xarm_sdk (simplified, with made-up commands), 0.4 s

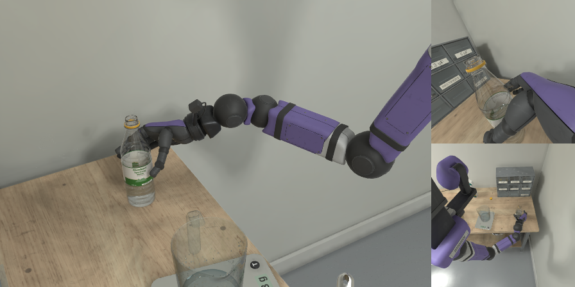R 596 -173 105, 62 60 -50, 71 -71 2, 93, tips 15 -9 122, 21 103 119, 4 105 123, -12 105 119, -28 102 98. Base. Camera 480 723 739, -5 -83 -56, -100 8 -2
arm.set_servo_cartesian([596.2, -172.9, 105.0, 177.7, -59.7, 47.0])
arm.set_gripper_position(850)
arm.move_thumb(15.3, -9.1, 122.2)
arm.move_index(21.0, 103.3, 119.1)
arm.move_middle(3.7, 105.0, 122.7)
arm.move_ring(-12.3, 105.4, 119.2)
arm.move_little(-28.4, 101.8, 98.3)
base.move(0.0, 0.0, 0.0)

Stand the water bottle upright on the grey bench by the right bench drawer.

arm.set_servo_cartesian([548.6, -214.5, 140.1, 177.8, -59.7, 47.1])
arm.move_thumb(15.3, -10.4, 122.2)
arm.move_index(21.1, 103.6, 118.4)
arm.move_middle(3.7, 105.2, 122.7)
arm.move_ring(-12.4, 105.4, 119.2)
arm.move_little(-28.3, 101.7, 97.8)
